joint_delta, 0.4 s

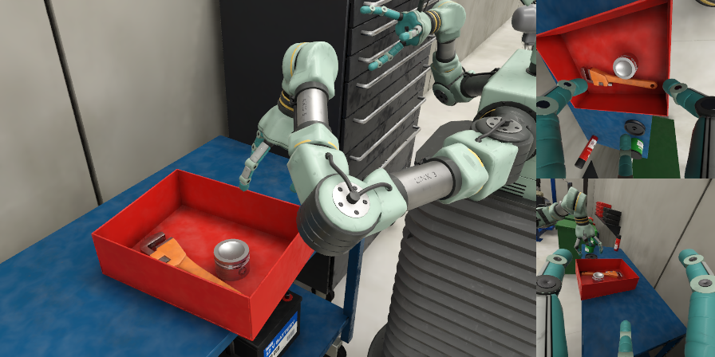R joints 53 36 -9 139 -116 78 -81, 404 -72 420, 38 92 -7, 88 -38 -27, 142, tips 0 -82 147, 71 41 147, -71 41 147. L joints 93 74 -62 125 144 -143 130, 406 409 270, 30 16 -94, -84 -43 -34, 108, tips 0 62 147, 54 -31 147, -54 -31 147. Torso joints 307. Camera -64 1029 767, 50 -67 -54, -81 -59 -2

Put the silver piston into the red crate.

done
